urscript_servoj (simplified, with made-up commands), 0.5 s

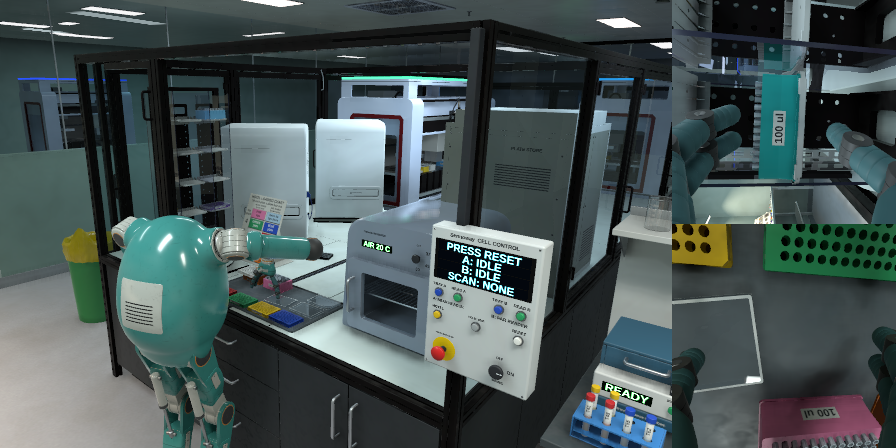R joints 68 54 -71 110 73 -73 -8, 419 -131 41, 7 13 -99, 20 97 14, 126, tips 0 -72 146, 12 75 146, -12 75 146. L joints 27 -2 -20 106 -74 -86 57, 515 256 205, 63 77 -10, -4 -9 -99, 67, tips 0 42 145, 12 -41 147, -12 -42 146. Torso joints 486. Base. Camera -1442 -1201 938, 90 35 -26, 37 -93 1
right: servoj([1.1941, 0.9395, -1.2475, 1.9172, 1.2815, -1.2808, -0.1389])
right: rq_move(0)
right: set_thumb([0.000, -0.072, 0.146])
right: set_index([0.012, 0.075, 0.146])
right: set_middle([-0.012, 0.075, 0.146])
left: servoj([0.4732, -0.0363, -0.3411, 1.8460, -1.2969, -1.4974, 0.9983])
left: rq_move(120)
left: set_thumb([0.000, 0.042, 0.145])
left: set_index([0.012, -0.041, 0.147])
left: set_middle([-0.012, -0.042, 0.146])
set_torso([0.486])
set_base([0.000, 0.000, 0.0000])

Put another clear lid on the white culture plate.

right: servoj([1.2127, 0.9568, -1.2282, 1.9422, 1.3100, -1.3030, -0.1316])
right: set_thumb([0.000, -0.081, 0.143])
right: set_index([0.012, 0.079, 0.144])
right: set_middle([-0.012, 0.079, 0.144])
left: rq_move(119)
left: set_index([0.012, -0.042, 0.147])
left: set_middle([-0.012, -0.042, 0.147])
